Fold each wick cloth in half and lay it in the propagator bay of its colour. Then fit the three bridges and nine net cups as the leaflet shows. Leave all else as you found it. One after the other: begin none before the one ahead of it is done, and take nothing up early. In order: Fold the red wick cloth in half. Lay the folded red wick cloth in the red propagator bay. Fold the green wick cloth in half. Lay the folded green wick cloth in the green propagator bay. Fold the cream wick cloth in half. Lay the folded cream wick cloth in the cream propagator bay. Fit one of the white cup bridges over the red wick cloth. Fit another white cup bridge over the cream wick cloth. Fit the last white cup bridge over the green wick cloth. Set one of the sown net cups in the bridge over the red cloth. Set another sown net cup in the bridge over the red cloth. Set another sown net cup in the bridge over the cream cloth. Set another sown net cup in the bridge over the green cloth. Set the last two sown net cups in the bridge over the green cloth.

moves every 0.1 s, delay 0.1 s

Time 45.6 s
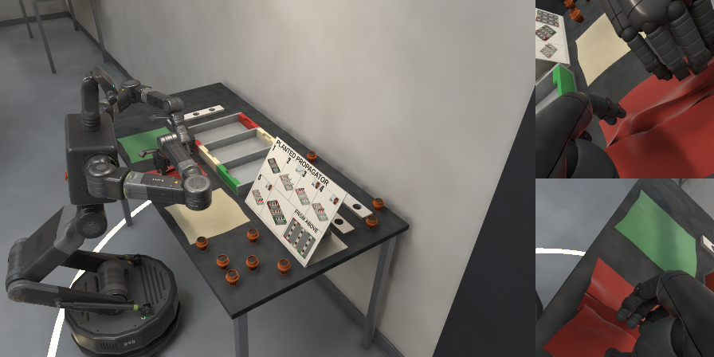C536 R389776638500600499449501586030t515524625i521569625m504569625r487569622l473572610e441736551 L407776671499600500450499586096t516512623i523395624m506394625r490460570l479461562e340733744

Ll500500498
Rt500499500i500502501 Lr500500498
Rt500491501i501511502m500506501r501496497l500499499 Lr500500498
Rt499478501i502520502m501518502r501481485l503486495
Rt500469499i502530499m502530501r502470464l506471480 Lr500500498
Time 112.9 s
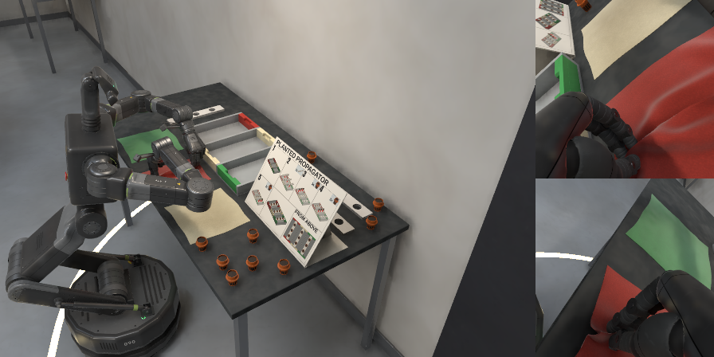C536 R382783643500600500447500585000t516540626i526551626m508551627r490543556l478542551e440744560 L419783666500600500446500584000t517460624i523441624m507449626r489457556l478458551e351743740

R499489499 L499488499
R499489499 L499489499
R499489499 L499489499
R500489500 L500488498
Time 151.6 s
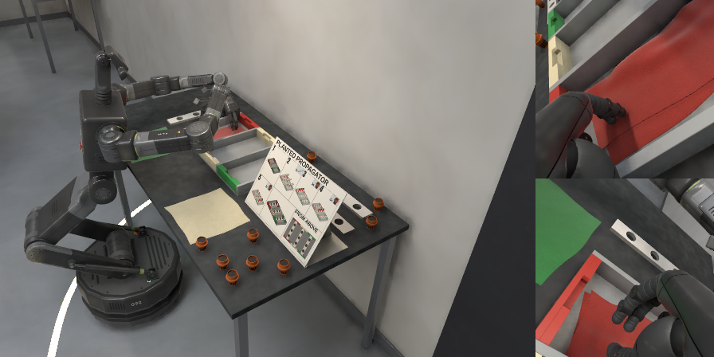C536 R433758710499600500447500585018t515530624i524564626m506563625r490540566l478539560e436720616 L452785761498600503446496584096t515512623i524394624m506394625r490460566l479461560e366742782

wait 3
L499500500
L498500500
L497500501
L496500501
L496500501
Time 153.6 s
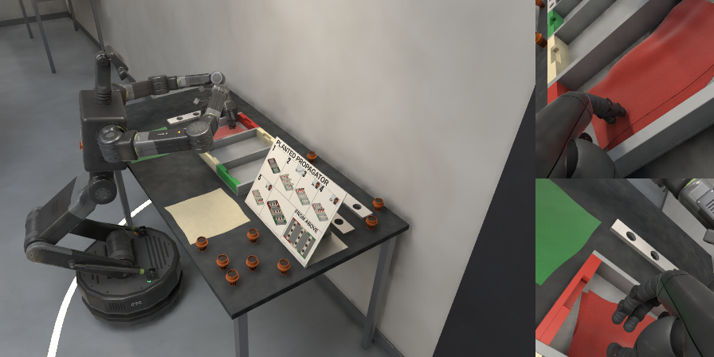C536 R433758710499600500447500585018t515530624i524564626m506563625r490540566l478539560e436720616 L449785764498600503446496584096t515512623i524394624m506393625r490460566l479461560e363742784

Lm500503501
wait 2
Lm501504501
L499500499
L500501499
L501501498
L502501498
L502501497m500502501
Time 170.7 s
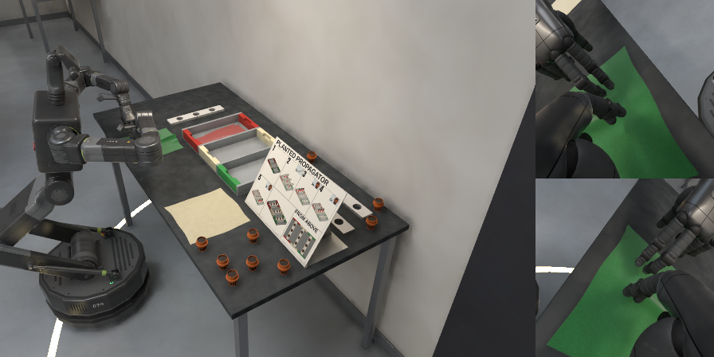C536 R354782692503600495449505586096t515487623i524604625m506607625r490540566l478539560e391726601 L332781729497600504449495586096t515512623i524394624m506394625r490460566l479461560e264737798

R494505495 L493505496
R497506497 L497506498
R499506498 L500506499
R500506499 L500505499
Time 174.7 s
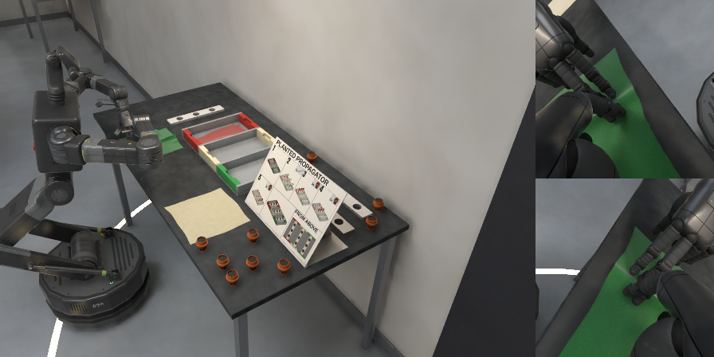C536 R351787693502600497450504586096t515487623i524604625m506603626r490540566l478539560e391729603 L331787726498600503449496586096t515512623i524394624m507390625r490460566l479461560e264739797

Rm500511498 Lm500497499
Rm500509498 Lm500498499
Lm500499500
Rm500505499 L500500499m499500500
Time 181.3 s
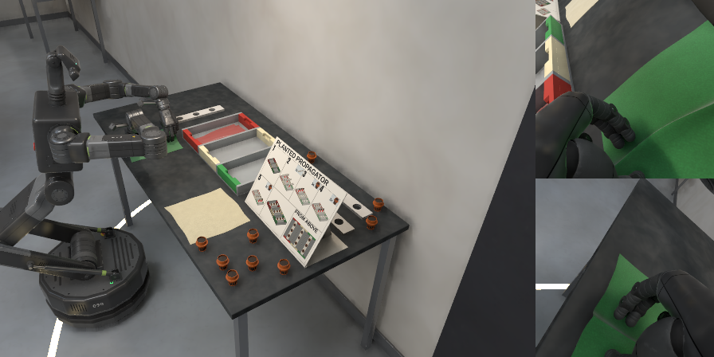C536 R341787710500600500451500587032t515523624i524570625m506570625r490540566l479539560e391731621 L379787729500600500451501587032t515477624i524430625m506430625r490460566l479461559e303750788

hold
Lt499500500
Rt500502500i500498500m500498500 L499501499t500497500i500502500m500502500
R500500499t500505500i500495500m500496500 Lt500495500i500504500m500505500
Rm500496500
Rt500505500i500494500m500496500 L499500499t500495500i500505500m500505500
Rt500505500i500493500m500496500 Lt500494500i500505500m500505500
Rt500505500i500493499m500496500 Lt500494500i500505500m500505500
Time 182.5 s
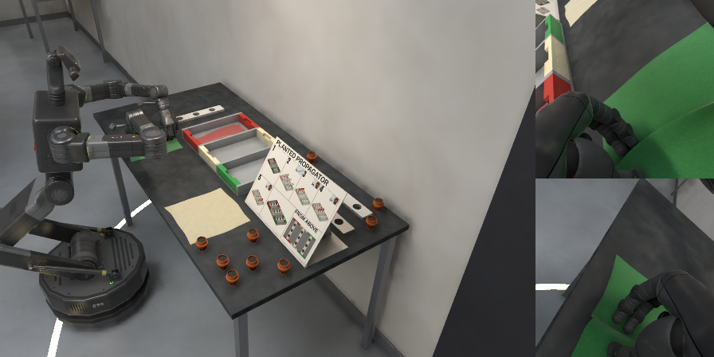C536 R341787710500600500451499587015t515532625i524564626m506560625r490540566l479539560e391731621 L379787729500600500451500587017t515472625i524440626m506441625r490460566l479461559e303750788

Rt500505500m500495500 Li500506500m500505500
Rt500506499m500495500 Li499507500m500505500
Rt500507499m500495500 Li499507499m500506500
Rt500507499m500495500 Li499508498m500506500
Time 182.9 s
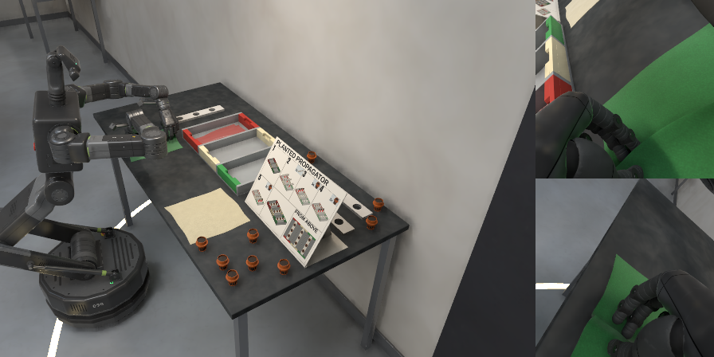C536 R341787709500600500451500587009t515535625i524564625m506555625r490540566l479539560e391731621 L380787729500600500451501587010t515471624i524445627m506447626r490460566l479461559e304750788

Rt500505500m500495500 Li500507498m500506500
Rt500501499m500495500 Lt500495499i500503499m500502498
R499499499t500503499m500498499 Lt500496500i500501500m500503499
R499500499t500509497i500497499m500497498r500500499l500500499 Lt500494500i500501500
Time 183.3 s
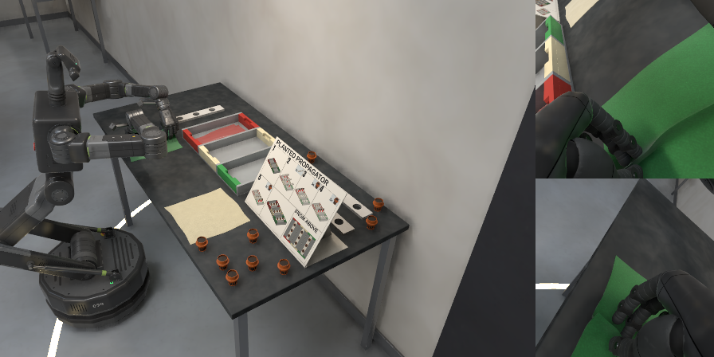C536 R341787710500600500451500587005t515537625i524564625m506551626r490540566l479539560e391731621 L379787729500600500451500587002t515469624i524453625m507452625r490460566l479461559e303750788

Rt501513496i499495499m500496497r500500497l500500497 Lt500495501
Rt501514496i499494499m500494497 Lt500494500
R499500499r500500497 L499500499t500492500
Rm499494497r500500497l501501498 Lt500493498i499503499m499503499
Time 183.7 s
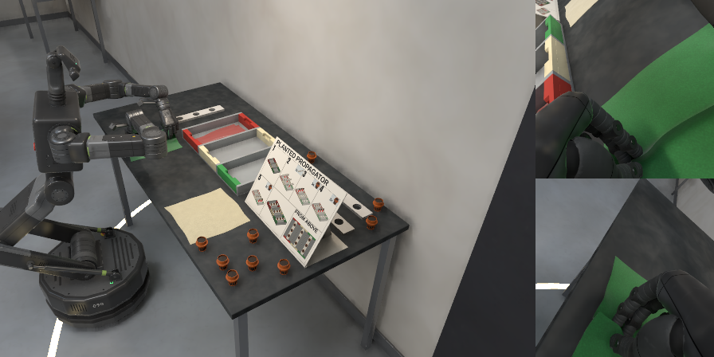C536 R341787710500600500451500587000t516540624i523559624m507552626r490540564l479539557e391731621 L379787729500600500451500587000t515467626i524452625m507452626r490460566l479461559e303750788

Rl501501498 Lt500488496i498505498m499505497r500500498l500500499
Rm499493497r500500497l501501498 Lt501484494i497507497m499507496r500500497l501500497
Rr500500497l500500498
Rl500500498 Lr500500497
Rr500501497l500500498 Lr500500497l501500498
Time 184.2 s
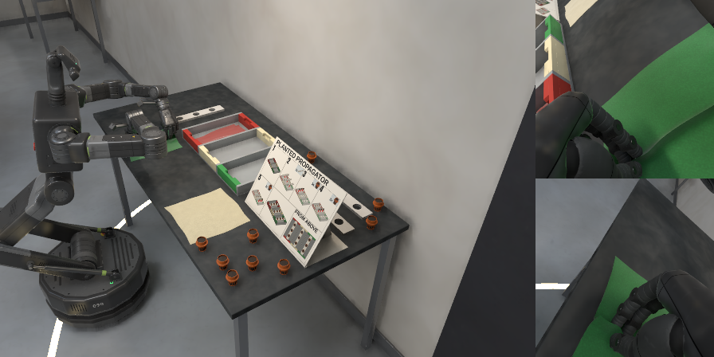C536 R341787710500600500451500587000t516541625i523558625m507552626r490540560l479540554e391731621 L379787729500600500451500587000t515467625i524452625m507452625r490460563l479461557e303750788

Rl500501498 Ll501500498
Lr500500497l500500498
Rr500501499l500501499 Ll500500498
Rl500501499 Lr500499497l500500498
Rr499501499 Ll500499498
Rr499501499 L500499499r500499498l500499498
R499499499 L500497499r500499498
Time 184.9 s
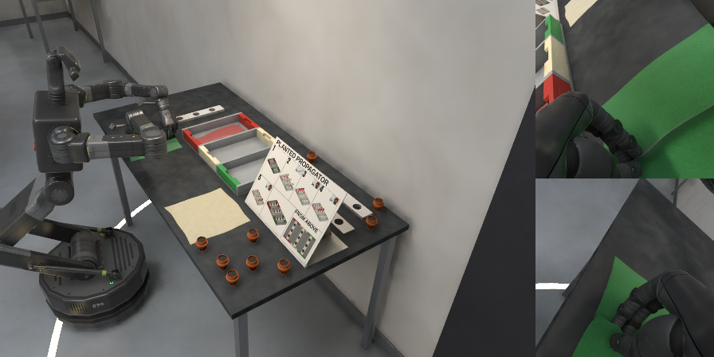C536 R341787710500600500451500587000t516540625i523558625m507552626r490542557l478542551e391731621 L379787729500600500451500587000t515467625i524452625m507452625r490459558l479460553e303750788

R499497499r500501499 L500496498l500499499
R499494499 L500494498r499499499
R499492499t500512496i500498499 L499492499r499498499l500499499
R499492498 L499491499
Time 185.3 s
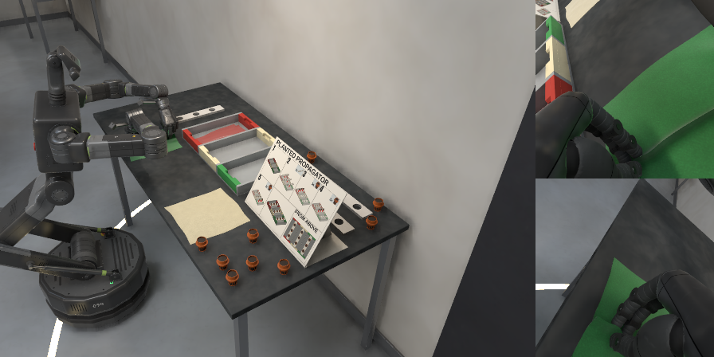C536 R341786710500600500451500587000t516541625i523558625m507552626r490543556l478542551e391730621 L379786729500600500451500587000t515466625i524452625m507453625r490459556l478459551e303750788

R500492498 L500491499
R500492499 L500492499
R500492499 L500492499
R499491499 L499491499
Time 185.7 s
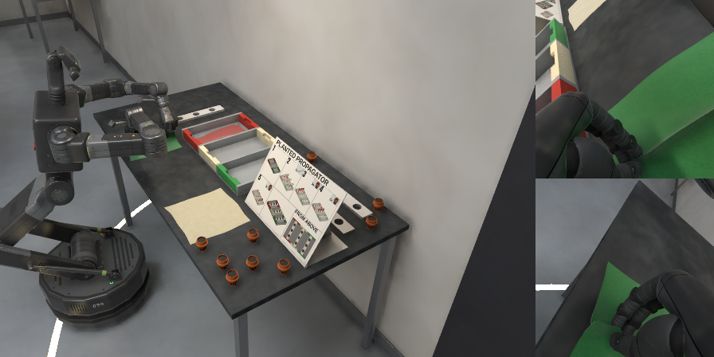C536 R341783709500600500451500587000t516541625i523558624m507552626r490543556l478542551e391729621 L379783729500600500451500587000t515466625i524452625m507453625r490457556l478458551e304749789

R499491499 L499491499
R499492499 L500492499
R499494499 L500493499
R500495499 L500494499
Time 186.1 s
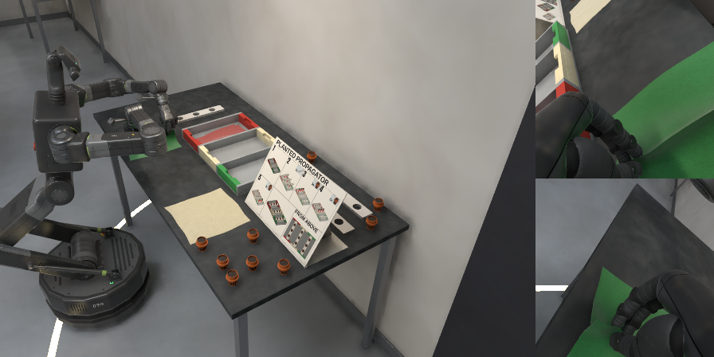C536 R341780710500600500451500587000t516541625i523558624m507552626r490543556l478542551e391727621 L379780729500600500451500587000t515466625i524452625m507453625r490457556l478458551e304748789

R500496499
hold
hold
hold
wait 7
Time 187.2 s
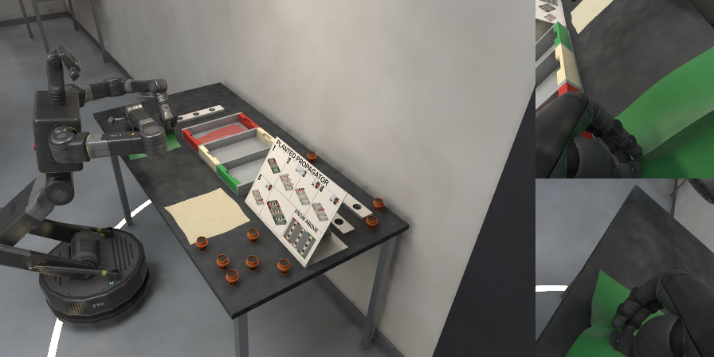C536 R341779710500600500451500587000t517542624i523558624m507552626r490543556l478542551e391726621 L379779729500600500451500587000t515466625i524452625m507453625r490457556l478458551e304747789

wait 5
R499497499 L499496499
R499494499 L499493499
R499490499 L500490499
R499488498 L500488499
R499487498 L500487499
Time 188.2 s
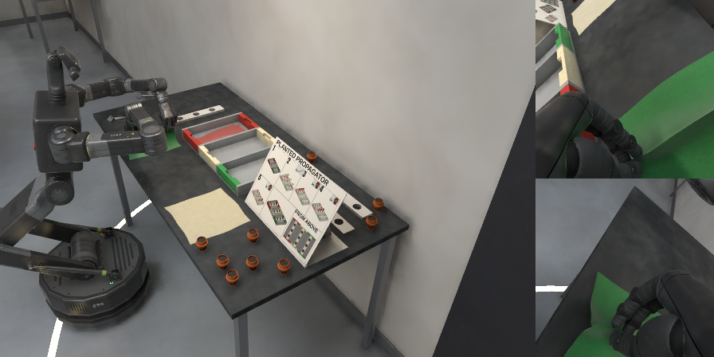C536 R341777710500600500451500587000t517542624i523558624m507552626r490543556l478542551e391726621 L379777729500600500451500587000t515466625i524452625m507453625r490457556l478458551e305747789

R499486498 L499485499
R499486499 L499485499
R499486499 L499485499
R499485499 L500485499
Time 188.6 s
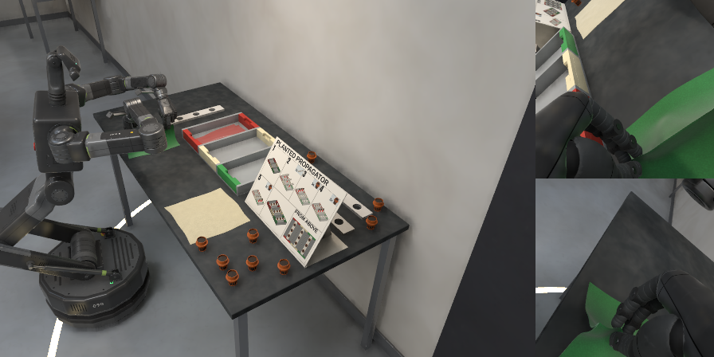C536 R341772709500600500451500587000t517542624i523558624m507552626r490543556l478542551e391723620 L379772729500600500451500587000t515466625i524452625m507453625r490457556l478458551e306745789

R499484499 L500484499
R500484498e499489499 L499484499
R500483498 L499483499
R500482498 L499482500500499500500
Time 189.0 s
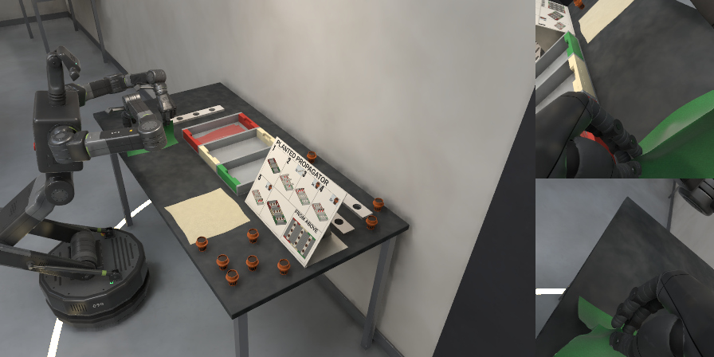C536 R341767709500600500451500587000t517542624i523558624m507552626r490543556l478542551e391720620 L379767729500600500451500587000t515466625i524452625m507453625r490457556l478458551e307742789

R499481498500499500500 L499481500
R499481498 L499480500500499500500
R499480498500498500500 L499480500500499500500e503488500
R499480498 L499480500
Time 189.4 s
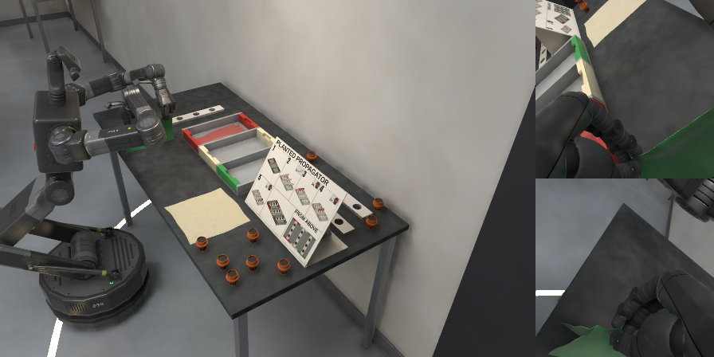C536 R341760709500600500451500587000t517542624i523558624m507552626r490543556l478542551e390716620 L379760730500600499450501587000t515466625i524452625m507453625r490457556l478458551e308739789

R500479499 L499479501501499500500
R500480500500499500500 L499480502500499500500
R501481501 L501481504500499500500
R504484504500499500500 L503484507500499500500
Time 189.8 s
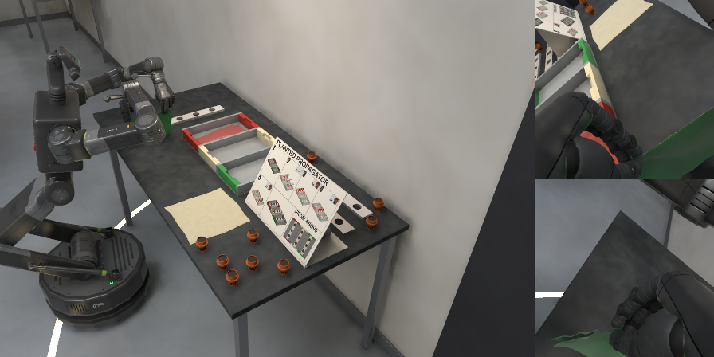C536 R341752709500600500449500586000t517542624i523558624m507552626r490543556l478542551e390713620 L379752730500600500449500586000t515466625i524452625m507453625r490457556l478458551e309735789

R506486508500499500500 L505486509501499500500
R508489511 L507489513
R509491514 L509490516
R511493518e497497514 L511493519
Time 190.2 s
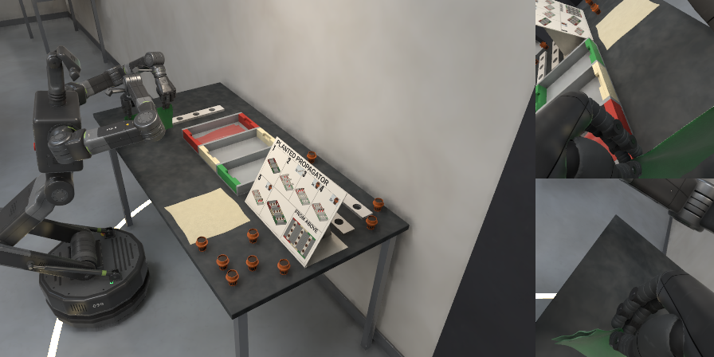C536 R343747712500600500448500585000t517542624i523558624m507552626r490543556l478542551e389711623 L381747734500600500448500585000t515466625i524452625m507453625r490457556l478458551e310733788

R512495520 L513494521500499500500
R513495521 L513495522
R514496521 L513495522
R514495521 L513495522
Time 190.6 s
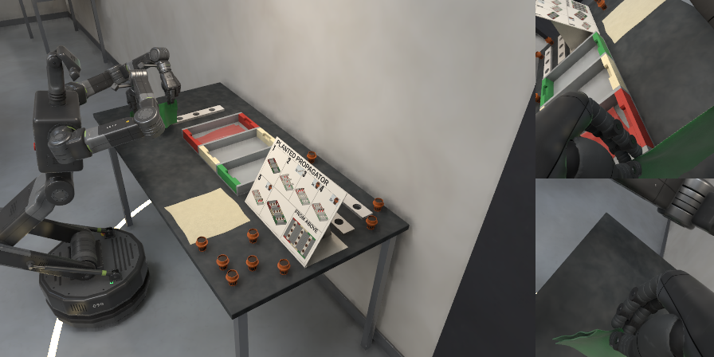C536 R348745720500600500448500585000t517542624i523558624m507552626r490543556l478542551e388711629 L385745743500600500447500585000t515466625i524452625m507453625r490457556l478458551e311731788

R513496521500499499500 L513495522
R513495522 L513495522
R513496521 L513495522
R513495521501500500500 L513495522
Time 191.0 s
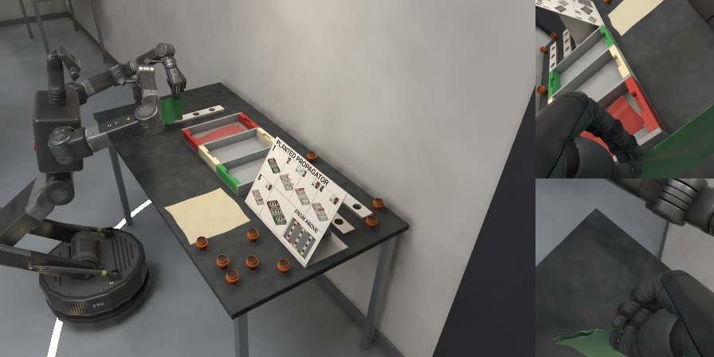C536 R354743729500600500447501585000t517542624i523558624m507552626r490543556l478542551e386712637 L391743752500600500447500585000t515466625i524452625m507453625r490457556l478458551e314730786

R514495521e492498519 L514495522
R513495521 L514495521
R513496521e489493521 L513495521501499499500
R512496520e488491520 L512495520
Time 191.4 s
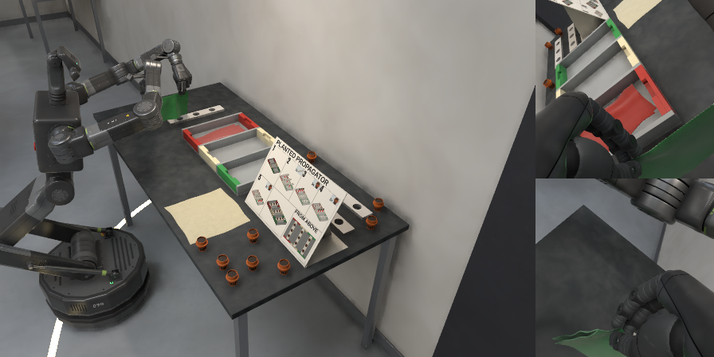C536 R360742738500600500447500585000t517542624i523558624m507552626r490543556l478542551e383711644 L396742762500600500447500585000t515466625i524452625m507453625r490457556l478458551e318727783

R512496518e488490519 L511496519
R509496514e489492516 L509496515e513488491
R507497510e491495514 L507497511
Re494495508 L503496505
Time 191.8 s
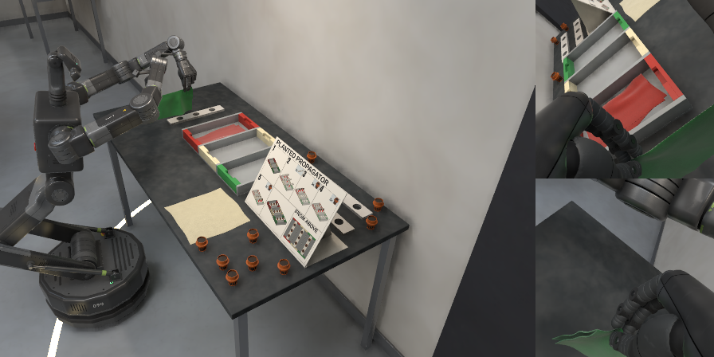C536 R365741746500600500447500585000t517542624i523558624m507552626r490543556l478542551e378708651 L401741770500600500446500584000t515466625i524452625m507453625r490457556l478458551e322724780

R500499500
hold
L500499499
hold
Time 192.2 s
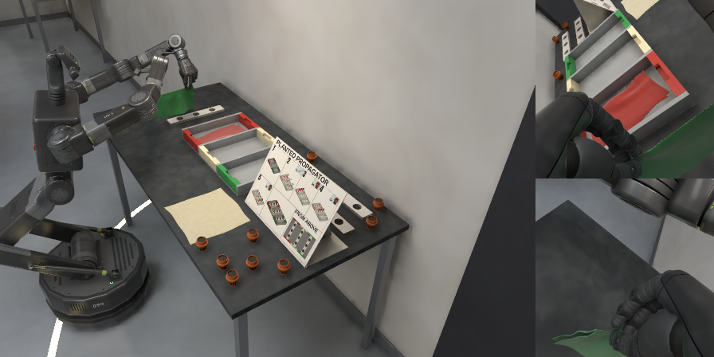C536 R365740748500600500447500585000t517542624i523558624m507552626r490543556l478542551e377706653 L402740771500600500446500584000t515466625i524452625m507453625r490457556l478458551e323722779

R500498499500499500500
R499498498
R498499498500500500500 L499498498500500500500
hold
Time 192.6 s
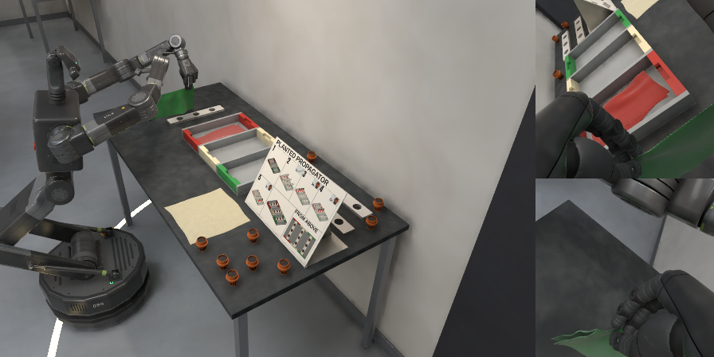C536 R366740748500600500446500584000t517542624i523558624m507552626r490543556l478542551e377707653 L402740771500600500446500584000t515466625i524452625m507453625r490457556l478458551e323722779

hold
hold
L499499499
hold
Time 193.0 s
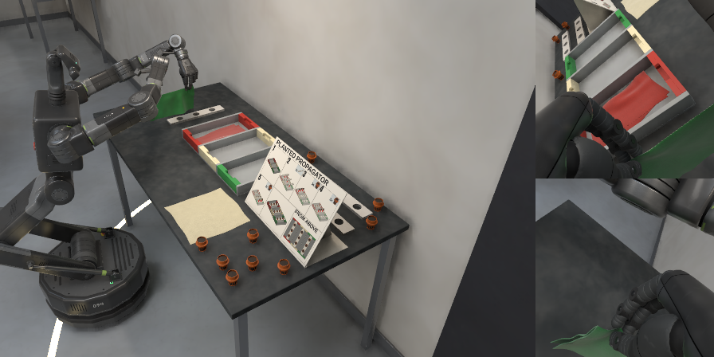C536 R366740748500600500447500585000t517542624i523558624m507552626r490543556l478542551e377707653 L402740771500600500446500584000t515466625i524452625m507453625r490457556l478458551e323721779

hold
hold
hold
hold
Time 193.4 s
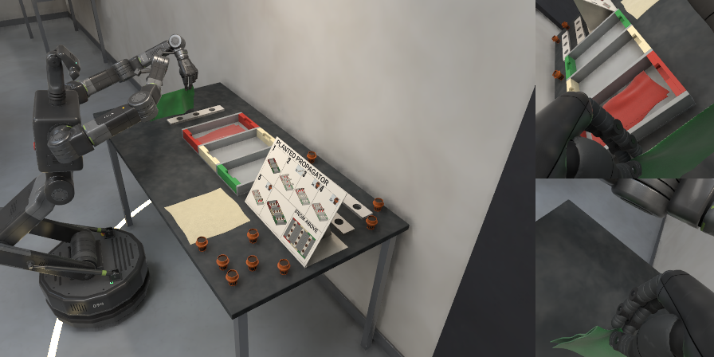C536 R366740748500600500447500585000t517542624i523558624m507552626r490543556l478542551e377707653 L402740771500600500446500584000t515466625i524452625m507453625r490457556l478458551e323722779

hold
R500498499 L499499498
R501498500 L498499498
hold
L498498498
hold
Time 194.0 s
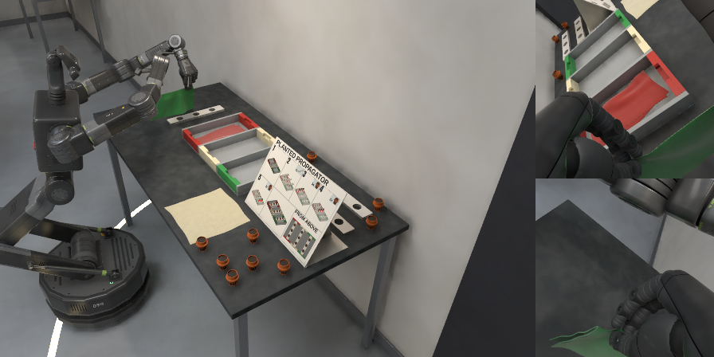C536 R366740748500600500447500584000t517542624i523558624m507552626r490543556l478542551e376707653 L402740771500600500446500584000t515466625i524452625m507453625r490457556l478458551e322722779

hold
hold
hold
hold
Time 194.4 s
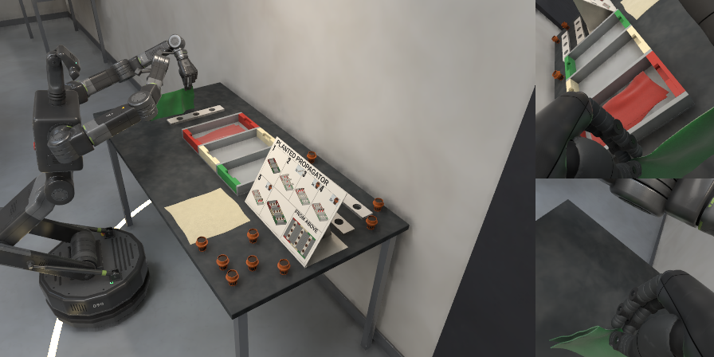C536 R366740748500600500447500585000t517542624i523558624m507552626r490543556l478542551e376707653 L402740771500600500446500584000t515466625i524452625m507453625r490457556l478458551e322722779

R500499498
hold
hold
hold
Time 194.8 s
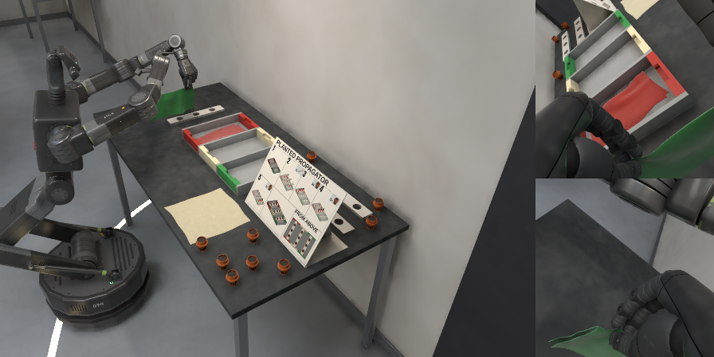C536 R366740748500600500447500585000t517542624i523558624m507552626r490543556l478542551e377707653 L402740771500600500446500584000t515466625i524452625m507453625r490457556l478458551e322722779

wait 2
B501499500
B503494500
B508487500
B512479500
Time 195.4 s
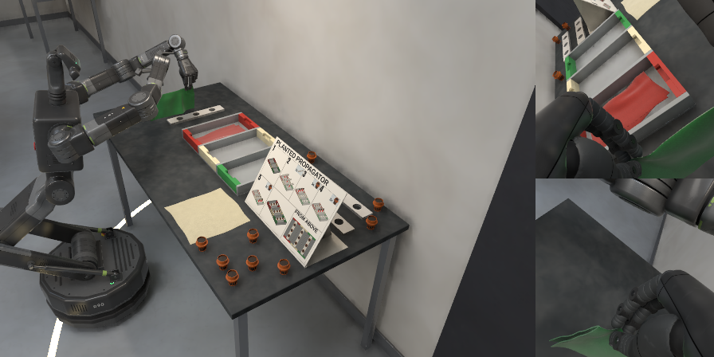C536 R367740748500600500447500585000t517542624i523558624m507552626r490543556l478542551e377707653 L402740770501600500446500584000t515466625i524452625m507453625r490457556l478458551e323722779

B516471500
R501499496 B520465500
B524459501
B527454501
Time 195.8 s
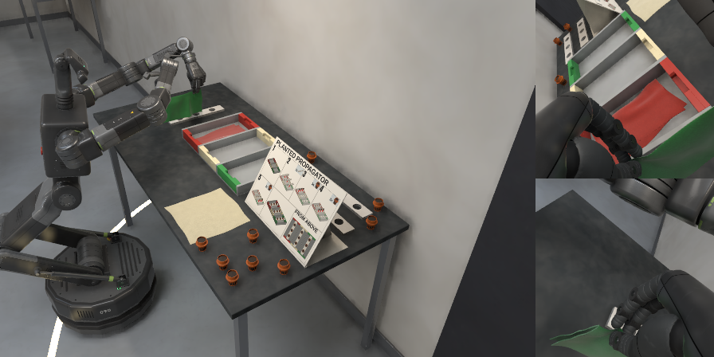C536 R379740737500600500447500585000t517542624i523558624m507552626r490543556l478542551e388707643 L415740760500600500446500584000t515466625i524452625m507453625r490457556l478458551e334722770

B529450501
B532446500
B533443500
B534441500
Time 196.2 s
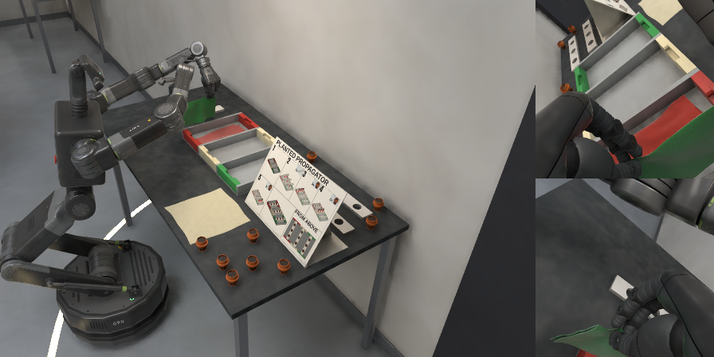C536 R399740721500600500446500584000t517542624i523558624m507552626r490543556l478542551e407707628 L435740744500600500446500584000t515466625i524452625m507453625r490457556l478458551e353722754

B535440501
B535439501
B534440500
B534442500
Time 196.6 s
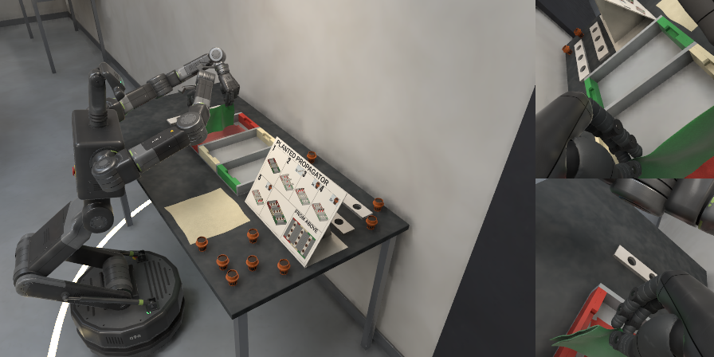C536 R423740701500600500446500584000t517542624i523558624m507552626r490543556l478542551e431707609 L458740725500600500446500584000t515466625i524452625m507453625r490457556l478458551e376722735

B533444501
B530448501
B528452500
B525458500
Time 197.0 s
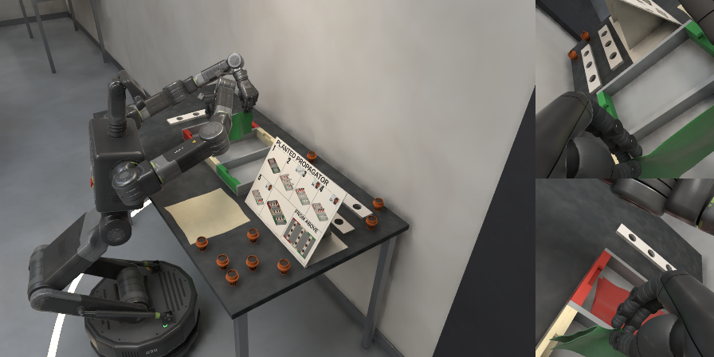C536 R444740684500600500446500584000t517542624i523558624m507552626r490543556l478542551e452707592 L479740707500600500446500584000t515466625i524452625m507453625r490457556l478458551e397722718

Lt501485496 B521464500
B517469500
B513476500
B510484501
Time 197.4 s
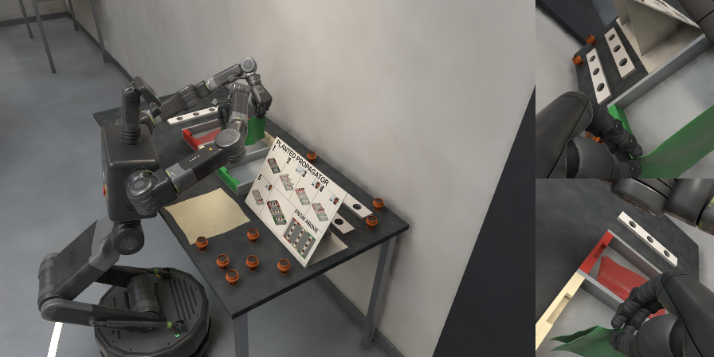C536 R457740673500600500446500584000t517542624i523558624m507552626r490543556l478542551e467707579 L493740696500600500446500584000t515465625i524452625m507452626r490457556l478458551e412722706

B506491500
hold
hold
hold
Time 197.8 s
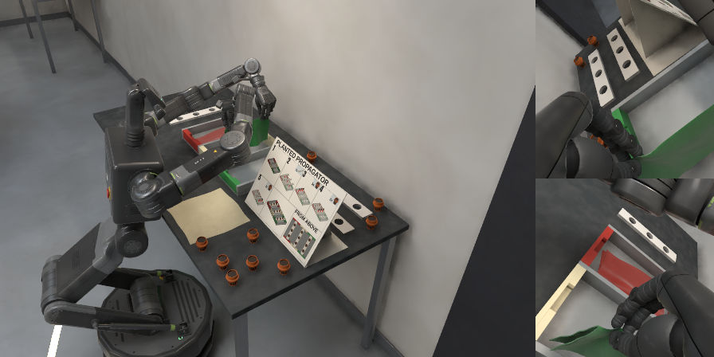C536 R461740671500600500446500584000t517542624i523558624m507552626r490543556l478542551e472707576 L496740694500600500446500584000t515465625i524452625m507452626r490457556l478458551e416722702

hold
hold
hold
hold
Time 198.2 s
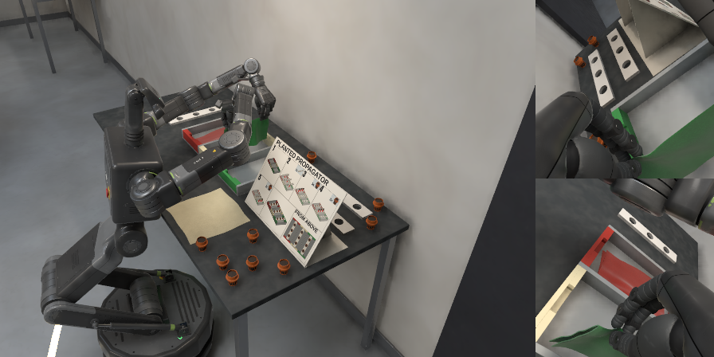C536 R460740671500600500446500584000t517542624i523558624m507552626r490543556l478542551e471707576 L496740694500600500446500584000t515465625i524452625m507452626r490457556l478458551e416722702

hold
hold
hold
R500499498
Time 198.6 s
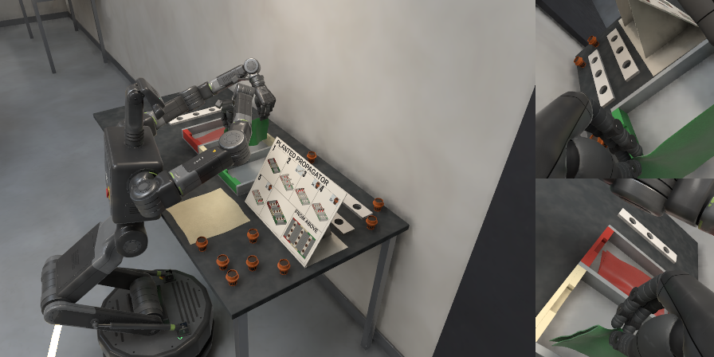C536 R460740671500600500446500584000t517542624i523558624m507552626r490543556l478542551e471707576 L496740694500600500446500584000t515465625i524452625m507452626r490457556l478458551e416722702

hold
hold
hold
hold
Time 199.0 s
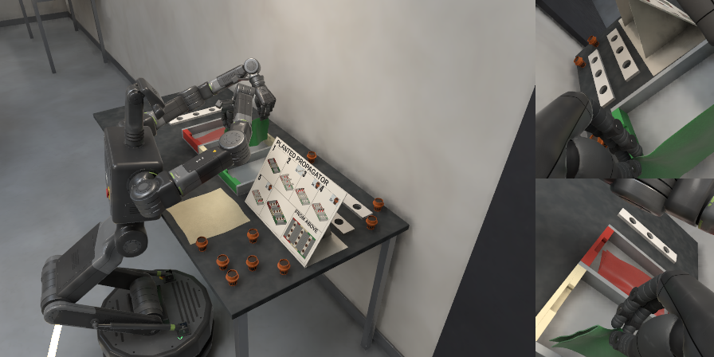C536 R461740671500600500446500584000t517542624i523558624m507552626r490543556l478542551e471707576 L496740694500600500446500584000t515465625i524452625m507452626r490457556l478458551e416722702

hold
hold
hold
hold
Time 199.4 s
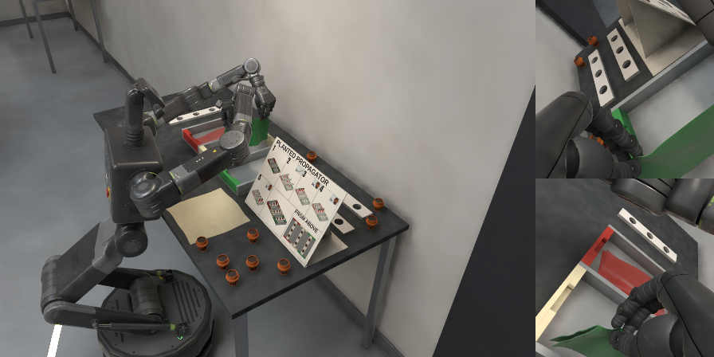C536 R461740671500600500446500584000t517542624i523558624m507552626r490543556l478542551e471707576 L496740694500600500446500584000t515465625i524452625m507452626r490457556l478458551e416722702

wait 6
R498500500 L498500500
R497502502 L498502501
R495504504 L496504503
R495506505 L496505504
R495507505 L495506505500501500500
